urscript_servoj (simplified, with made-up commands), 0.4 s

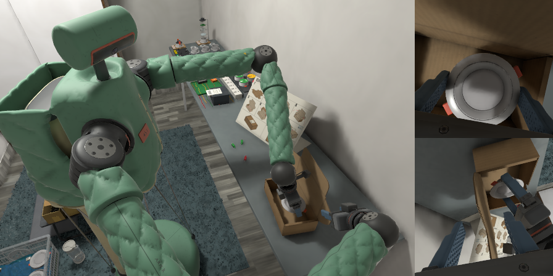R joints 64 53 -67 94 116 -71 -67, 801 -234 209, -11 71 -69, -99 -15 0, 56. L joints 94 13 -118 104 66 -68 -71, 716 -109 84, 34 6 -94, 16 -99 0, 94. Torso joints 736. Base. Camera 424 -737 989, -5 76 -65, 100 2 -5
right: servoj([1.1204, 0.9235, -1.1758, 1.6429, 2.0252, -1.2464, -1.1755])
right: rq_move(126)
left: servoj([1.6468, 0.2212, -2.0560, 1.8185, 1.1435, -1.1875, -1.2320])
left: rq_move(36)
set_torso([0.736])
set_base([0.000, 0.000, 0.0000])

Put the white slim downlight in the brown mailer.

right: servoj([1.1157, 0.9231, -1.1770, 1.6425, 2.0230, -1.2426, -1.1792])
left: servoj([1.5862, 0.1997, -2.0999, 1.7687, 1.0789, -1.1425, -1.2172])
left: rq_move(47)
set_torso([0.740])
set_base([0.000, 0.000, 0.0003])
